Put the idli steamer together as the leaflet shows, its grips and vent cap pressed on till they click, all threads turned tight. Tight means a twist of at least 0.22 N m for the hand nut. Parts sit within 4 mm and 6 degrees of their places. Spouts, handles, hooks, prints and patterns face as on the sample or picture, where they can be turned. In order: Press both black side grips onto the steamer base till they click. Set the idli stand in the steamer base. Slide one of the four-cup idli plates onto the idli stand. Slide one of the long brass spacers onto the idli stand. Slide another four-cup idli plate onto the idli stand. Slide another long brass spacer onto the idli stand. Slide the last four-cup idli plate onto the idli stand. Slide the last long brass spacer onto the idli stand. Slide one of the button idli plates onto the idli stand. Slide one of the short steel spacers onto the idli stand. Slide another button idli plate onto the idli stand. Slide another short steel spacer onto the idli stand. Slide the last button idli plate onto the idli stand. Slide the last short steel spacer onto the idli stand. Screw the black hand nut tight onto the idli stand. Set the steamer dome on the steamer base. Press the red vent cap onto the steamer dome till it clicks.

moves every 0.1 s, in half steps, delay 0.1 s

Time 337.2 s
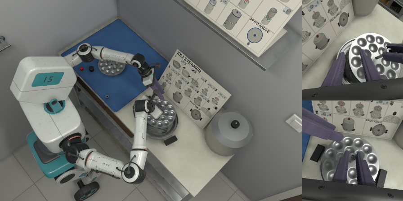C562 R533836415542582539568500427018e497793315 L535841437554577466489466407038e428804481

hold
R500514500
R500526500
R500520500e498500496
hold
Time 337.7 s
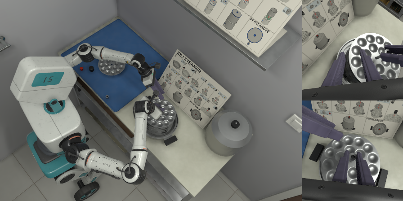C562 R532839415542582539568500427018e497794315 L535841437554577466489466407038e428804481

hold
hold
R500522500
R500542500
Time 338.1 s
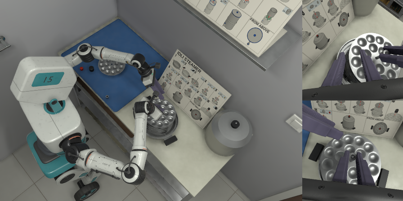C562 R532840415542582539568500427018e497794315 L535841437554577466489466407038e428804481

R500542500
R500528500500500500514
R500514500
hold
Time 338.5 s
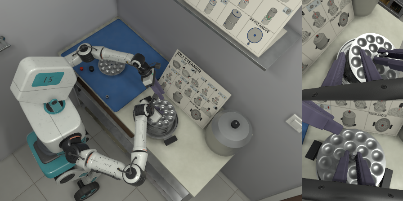C562 R532848415542582539568500427018e497797314 L535841437554577466489466407038e428804481

hold
hold
hold
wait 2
R485480486
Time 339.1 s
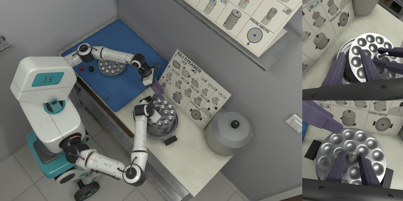C562 R532848415542582539568500427032e497797314 L535841437554577466489466407038e428804481

R469458474 L499500502
R464446475 L497496508
R467446487500498500506 L494494518500498500500
R477458513503496502500 L490492533501490498500
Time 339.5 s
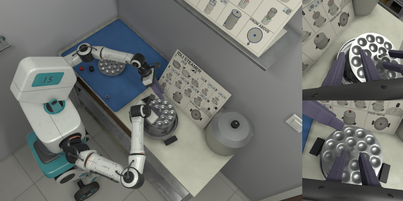C562 R526839411542582539568500427032e495795310 L535841438554577466490466407038e427804482

R490468540505492504500e503478522 L488488546502480497500
R498474572508488503500e511472548 L481480568504472495500
R502474597509486504500 L473476585504466495500
R500476608509486504500 L467476593506464495500
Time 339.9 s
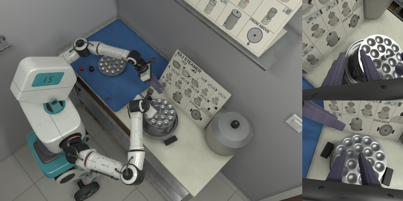C562 R524832422537581546573505432035e497790320 L531837450561576478505468405038e419798492

R499480607510484503500 L462480592506464495500
R494484604512484501500 L458484588504462495500e444464538
R491488601512486501500 L453488585504462495500
R485492599512486504500 L448492581506464495500
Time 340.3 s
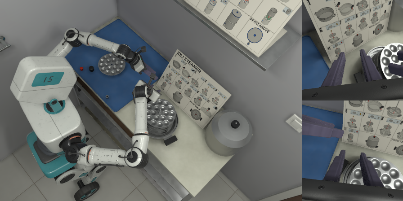C562 R524828443530579554580510440038e500788333 L524834468568574496527471408038e409793499

R482496597512484504500 L445496579506464495500
R478502591510484503500e503506562 L443500575504462495500
R472508589510486503500 L438504571504462495500
R469512587512486501500 L432510569505462496500
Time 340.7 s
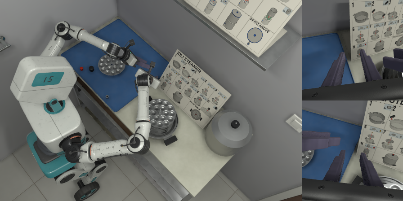C562 R520827464521575563585517451038e501789348 L512832485569570519550472418038e397788505

R464518583513486503500 L427516565505462496500e456490514
R461524581512486504500 L424522560505464494500e459494514
R456530577510484503500 L421526558505464494500e462502516
R452538576510484503500 L418532555505462496500e469506514
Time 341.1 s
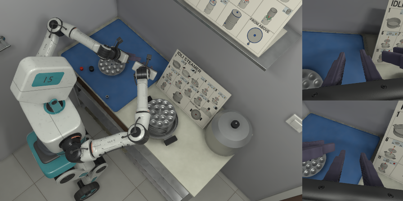C562 R512831483512570571590523462038e501794361 L495836500564566540570472434038e387787510

R449544574510486503500 L414540550505462496500e472510514
R445550569512486504500 L409546546506462495500e473514515
R441554564512486504500 L406552541504464495500e477518513
R440562559510486503500 L406556537504466495500e479522514
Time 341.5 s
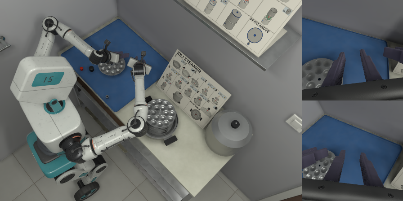C562 R500841500501564576593528475038e500802373 L476844511552561560585471455038e380789513

R439566554509486502500 L407560532505466496500e486526515
R438570551508488503500 L408562528505466496500e492526514
R439570547508488503500 L409564524504468495500
R441568541509488502500 L414562520502470497500
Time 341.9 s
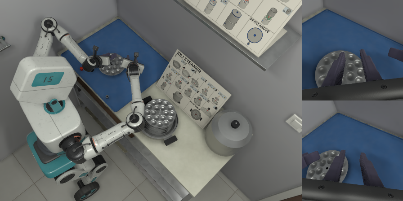C562 R485857514490559580594532488038e496815386 L453858519536556574592468479038e375797517

R446564537509490502500 L423558519502474497500
R461550528506494502500 L442544514504480498500
R474532518503496502500 L461530508503486500500
R487514507 L480514503
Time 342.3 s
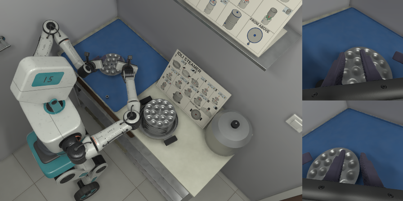C562 R474870521484554582594534496038e492825391 L438870523524553581594466495038e375804519

R496504502
hold
hold
hold
hold
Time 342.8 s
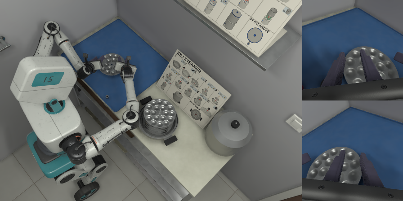C562 R473871522483554583594534497038e491825392 L436871523523554581594466496038e375804519

R506518499 L497518500e504504501
R510538497 L494538501e513514500
R507546498 L496546499e513520503
R504542498 L498542499e514522501
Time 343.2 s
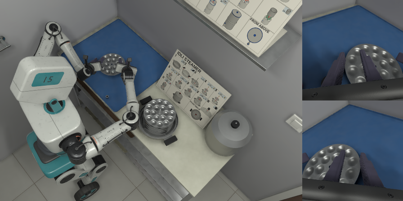C562 R475876521483554582594534497038e491828391 L435876523523553582594466496038e376805519

R497530500 L501532498e512516501
R494518501 L506520499
R490508500 L510508500
R487502500 L513502500
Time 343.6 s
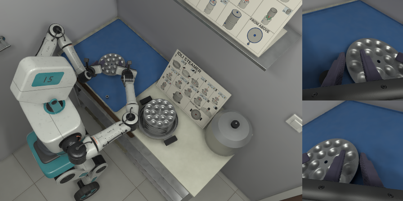C562 R474882521484554583594534496038e490832392 L436882523522553582594466497038e380809519

R484500501 L514500498
R479498501 L517498498
R476498502 L517498498
hold
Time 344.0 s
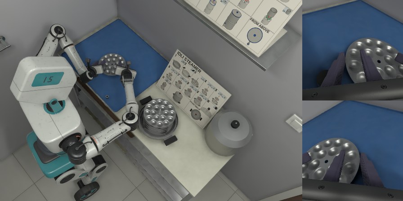C562 R474882521485554583594533495039e490830392 L437882523520554582595468498039e381810518

hold
R476474502 L514472498
R476452502 L514450498
R476448502 L514446495
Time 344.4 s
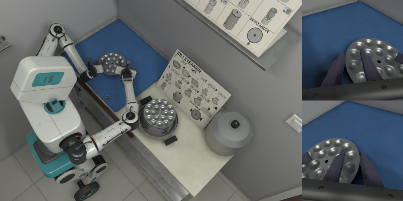C562 R474877521486554583594533495039e491827392 L437878523520554582595468498039e379807519

R476458502 L512456497e486474499
R476476502 L514472498
R476490502
L514494498
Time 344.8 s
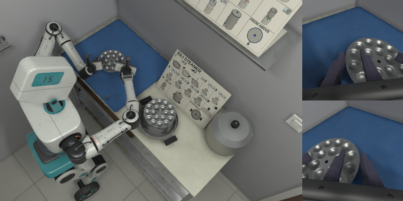C562 R474872521486555583594533495039e492824391 L437872523520554582595468498039e378804518

hold
B500500499
B500500489
B500500472
L516494495 B500500458
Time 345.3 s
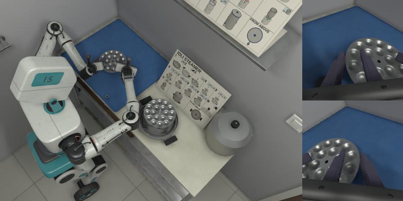C562 R477872519488555583594532492039e492824390 L440872522522554581595468496039e379804518

R480498501 B500500456
R477498502 B500500465
B500500483
R473498507 L510496499
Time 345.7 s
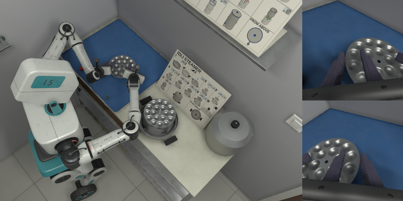C562 R493872507497554584593533482039e491824377 L456872514531554578594468485039e396804518

hold
L513494498498504495500
L515494494
hold
